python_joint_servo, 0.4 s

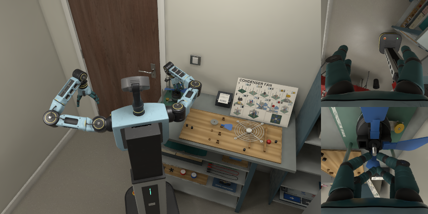R joints 85 44 -83 72 -112 111 -130, 537 -372 142, -15 -40 -91, 91 -41 3, 8, tips 19 -12 130, 19 12 130, -19 9 130, -19 -1 128. L joints 127 80 -93 121 -65 115 -43, 339 322 313, 0 0 -100, 0 -100 0, 112, tips 19 66 131, 19 -66 131, -19 -66 131, -19 66 131. Torso joints 733. Base. Camera -1017 34 1457, 72 -11 -69, -18 -98 -4
right.servo_j([1.476, 0.762, -1.445, 1.265, -1.957, 1.930, -2.272])
right.gripper.move(0.008)
right.move_thumb(0.019, -0.012, 0.130)
right.move_index(0.019, 0.012, 0.130)
right.move_middle(-0.019, 0.009, 0.130)
right.move_ring(-0.019, -0.001, 0.128)
left.servo_j([2.224, 1.395, -1.624, 2.116, -1.142, 2.004, -0.758])
left.gripper.move(0.112)
left.move_thumb(0.019, 0.066, 0.131)
left.move_index(0.019, -0.066, 0.131)
left.move_middle(-0.019, -0.066, 0.131)
left.move_ring(-0.019, 0.066, 0.131)
torso.move(0.733)
base.move(0.000, 0.000, 0.000)

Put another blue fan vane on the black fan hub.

right.servo_j([1.512, 0.752, -1.513, 1.240, -1.896, 1.916, -2.201])
right.gripper.move(0.000)
right.move_thumb(0.019, -0.013, 0.130)
right.move_index(0.019, 0.013, 0.130)
right.move_middle(-0.019, 0.010, 0.130)
right.move_ring(-0.019, -0.002, 0.128)
left.servo_j([2.222, 1.398, -1.626, 2.119, -1.144, 2.001, -0.759])
torso.move(0.735)
